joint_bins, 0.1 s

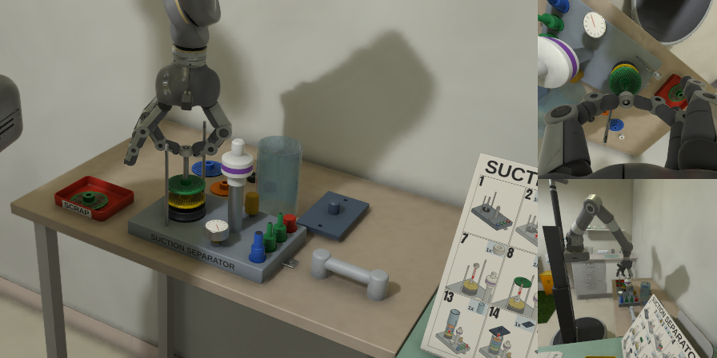R joints 71 49 47 119 -69 46 -102, 452 -231 159, -1 4 -100, -25 97 4, 20, tips 0 -24 157, 30 95 177, 0 19 160, -30 94 176. Torso joints 929. Base. Camera -741 -644 782, 86 18 -47, 24 -97 6

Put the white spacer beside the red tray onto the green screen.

127 132 126 127 123 126 132 9 128 128 128 128 128 128 128 128 128 128 128 128 128 128 128 128
